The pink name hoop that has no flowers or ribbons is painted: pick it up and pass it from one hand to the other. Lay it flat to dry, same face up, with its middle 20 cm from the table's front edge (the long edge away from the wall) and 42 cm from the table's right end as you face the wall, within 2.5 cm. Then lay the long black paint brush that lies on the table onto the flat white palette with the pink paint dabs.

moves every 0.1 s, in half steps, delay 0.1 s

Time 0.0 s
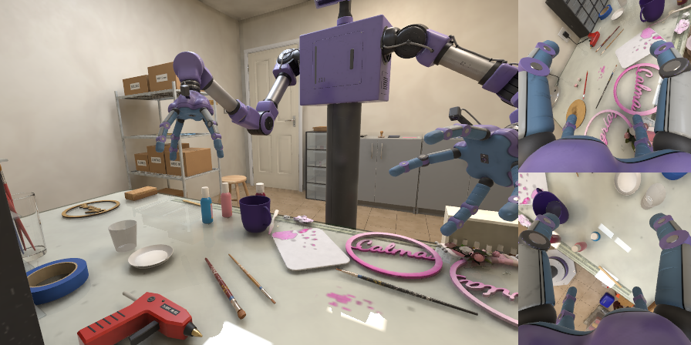C512 R451522442503595470422521558195t500390679i609500679m500609679r391500679 L589536367412543478471489595195t500610679i610500679m500390679r390500679

hold
L498498501498502497500
L494498501494504494500
L490494503490506487500
L487492505486508480500
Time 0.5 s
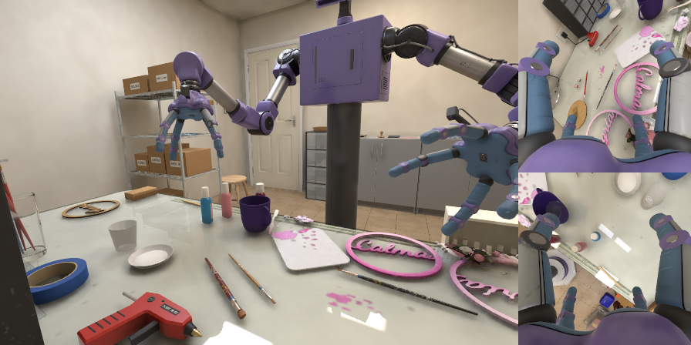C512 R451522442503595471422521558195t500390679i609500679m500609679r391500679 L588536367413545478472493596195t500610679i610500679m500390679r390500679

L484492504481512474500
L482492505478514473500
L482494505478512473500
L482494505477512472500
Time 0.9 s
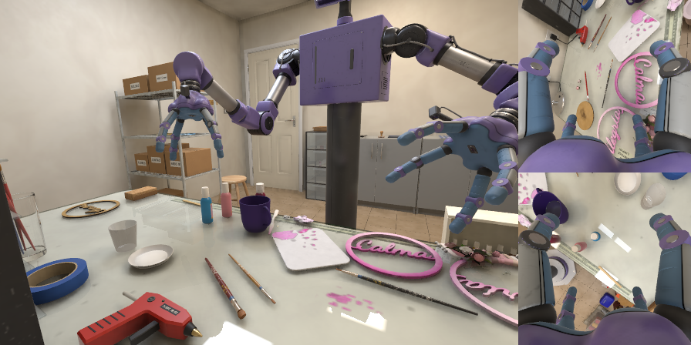C512 R451522442503596471422521558195t500390679i609500679m500609679r391500679 L585535368421557478481511598195t500610679i610500679m500390679r390500679

L481498506475512473500
L482500508475512475500
L480500509475512475500
L478500510475512475500
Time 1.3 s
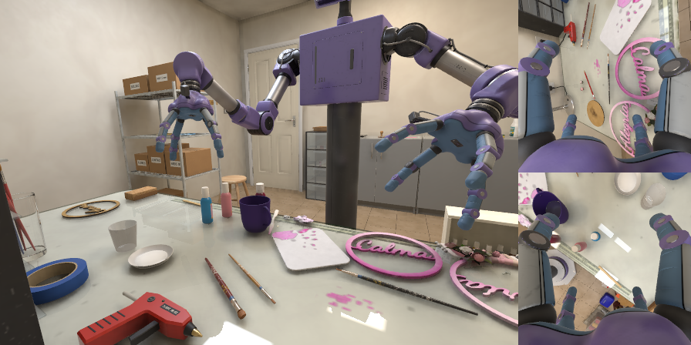C512 R451522442503596471422521558195t500390679i609500679m500609679r391500679 L581535369431567473494532595195t500610679i610500679m500390679r390500679

L476500511475510475500
L476502511474510474500
L475502512474512474500
L473504513476512474500
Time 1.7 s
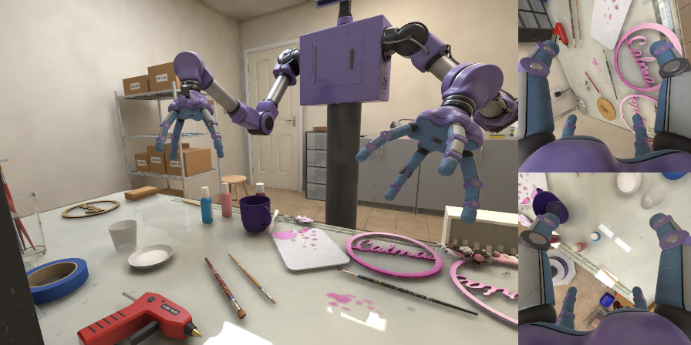C512 R451522442503596471422521558195t500390679i609500679m500609679r391500679 L576536371442573464512551585195t500610679i610500679m500390679r390500679

L471504514477510472500
L471504514479510471500
L469504515481510470500
L471508514484508468500
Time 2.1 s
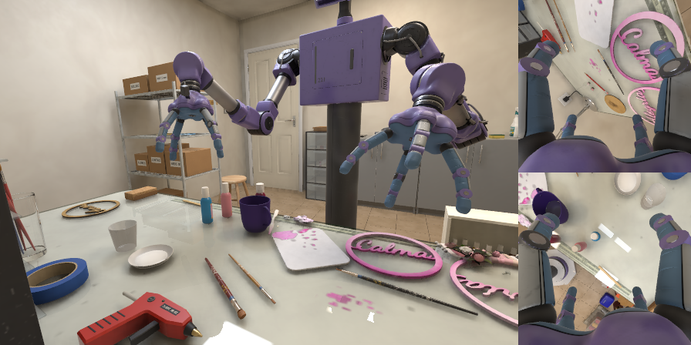C512 R451522442503596471422521558195t500390679i609500679m500609679r391500679 L571537374455578456530560574195t500610679i610500679m500390679r390500679

L472524511488506467500
L475550505492504474500
L482562501496502484500
L490554499498500492500
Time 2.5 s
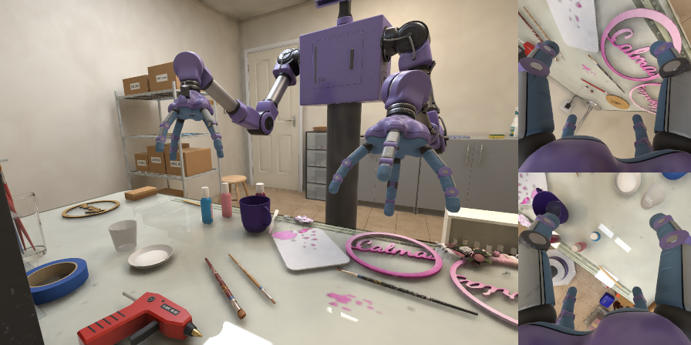C512 R451522442503596471422521558195t500390679i609500679m500609679r391500679 L567544375467582452544558569195t500610679i610500679m500390679r390500679

L496534498
hold
L500504500
hold
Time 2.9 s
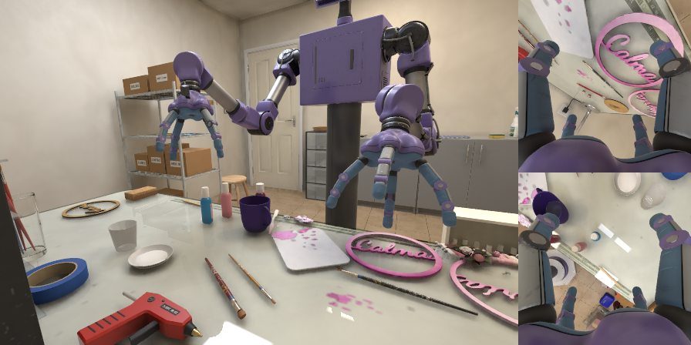C512 R451522442503595470422521558195t500390679i609500679m500609679r391500679 L566550375469582452545557569195t500610679i610500679m500390679r390500679

hold
Li503500499r497500499
Li513500495r487500495
Li523500489r477500489
Li529500483r471500483
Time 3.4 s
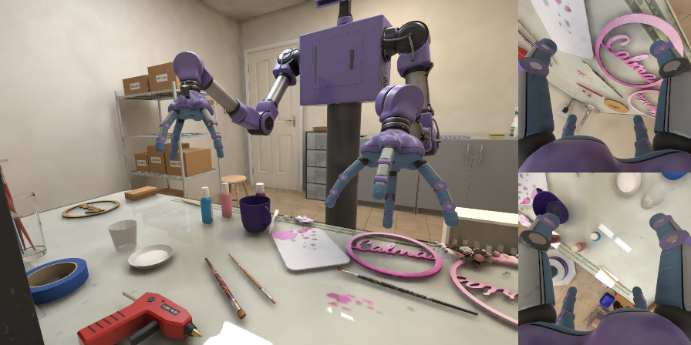C512 R451522442503595470422521558195t500390679i609500679m500609679r391500679 L566550375469582452545557569195t500610679i617500676m500390679r383500676

Li523500484r477500484
Li515500489r485500489
Li508500494r492500494
hold
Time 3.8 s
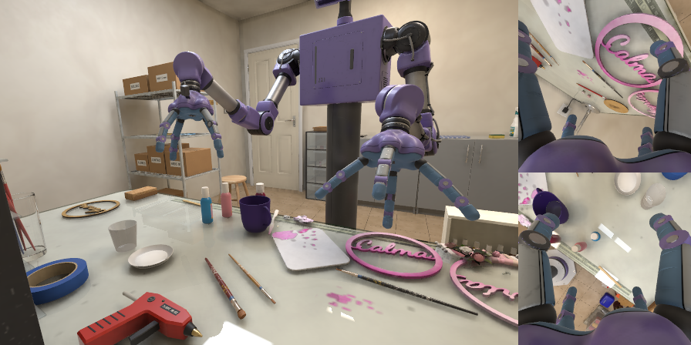C512 R451522442503595470422521558195t500390679i609500679m500609679r391500679 L566550375469582452545557569195t500610679i644500659m500390679r356500659

hold
L501506497
L502518492
L503526489
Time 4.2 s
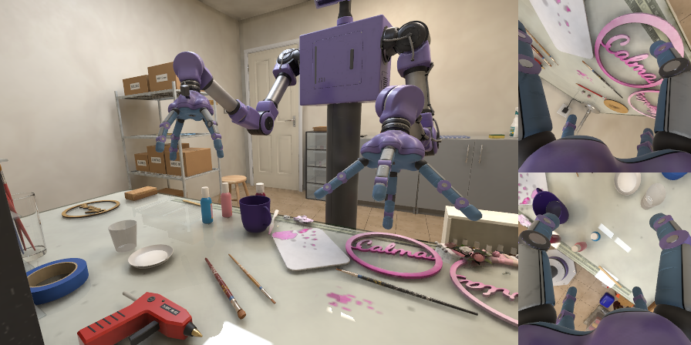C512 R451522442503595470422521558195t500390679i609500679m500609679r391500679 L566551374469582452545557569195t500610679i645500659m500390679r355500659

L503528494
L505522504
L506510515
L509502525
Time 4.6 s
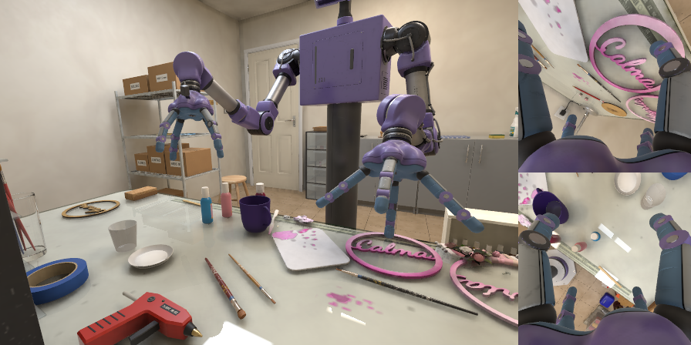C512 R451522442503595470422521558195t500390679i609500679m500609679r391500679 L567556374469582452545557569195t500610679i645500659m500390679r355500659

L514500533
L517502539
L517504539
L514504533
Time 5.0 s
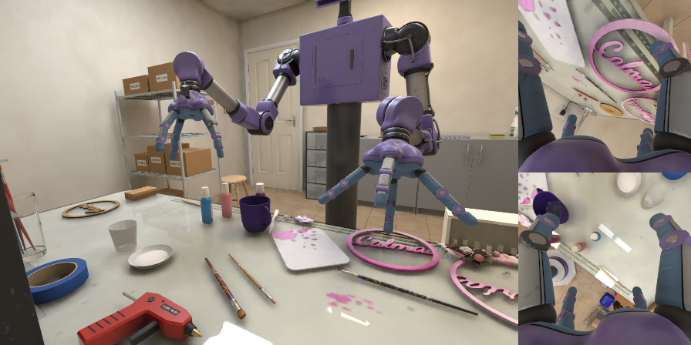C512 R451522442503595470422521558195t500390679i609500679m500609679r391500679 L570556381469582452545557569195t500609679i645500659m500390679r355500659

L512504525
L506492515
L502476503t500499500m500501500
L489458497500500504500t500488500m500512500
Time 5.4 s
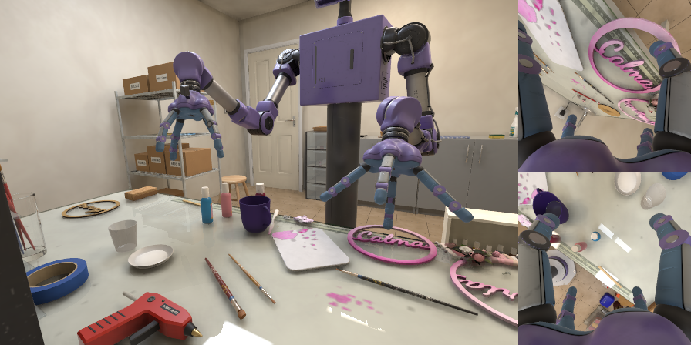C512 R451522442503595470422521558195t500390679i609500679m500609679r391500679 L572555386469582452545557569195t500609679i645500659m500390679r355500659

L475444496500500512500
L460446507498500522500t500489500m500511500
L446454519498502529500t500494500m500511500
L445470533496502534500t500495500m500511500
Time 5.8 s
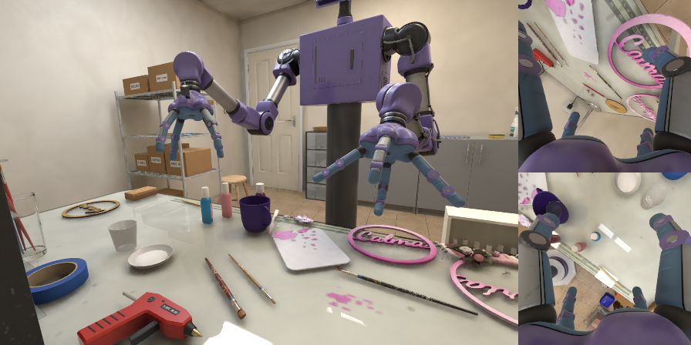C512 R451522442503596471422521558195t500390679i609500679m500609679r391500679 L565544386460578451538562568174t500596679i645500659m500403679r355500659

L448480543498504538500t500495500m500511500
L466504558497504536500t500494500m500511500
L487528570495502532500t500493500m500511500
L513554571491502521500t500492500m500511500
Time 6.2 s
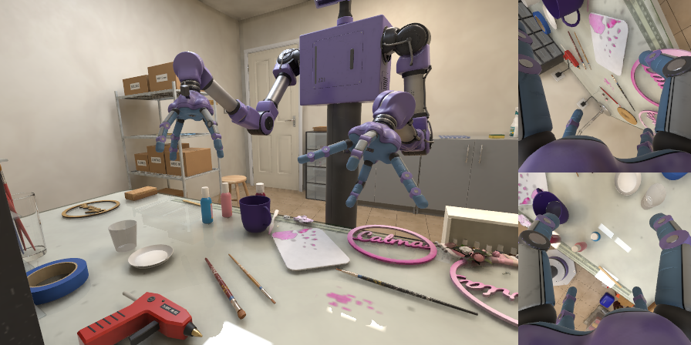C512 R451522442503595471422521558195t500390679i609500679m500609679r391500679 L556542397441564451522571566153t500589679i645500659m500417679r355500659

L538570559484502509500t500492500m500511500
R504498500499502498500 L552578544479502496500t500492500m500512500
R510496501498506497500 L560578533474504487500t500492500m500512500
R519494501498510492500 L557570520471506484500t500492500m500512500
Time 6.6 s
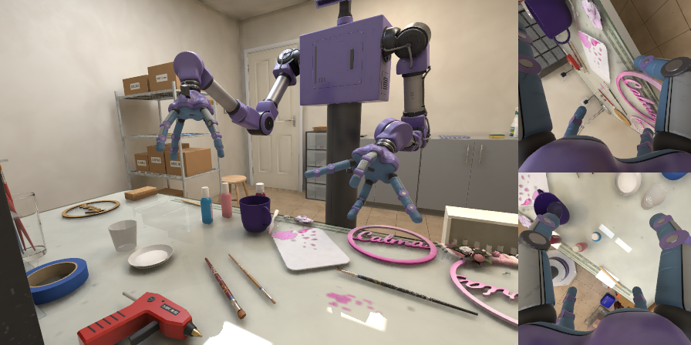C512 R452522442504595470423522560195t500390679i609500679m500609679r391500679 L565558408439555443523581555127t500578679i645500659m500432679r355500659

R529490502496514489500 L554560513470506483500t500492500m500512500
R534486504496518484500 L547550506468506484500t500492500m500512500
R540486505496520481500 L540542502468508484500t500489500m500512500
R543484503495522480500 L535536501467508486500t500488500m500513500
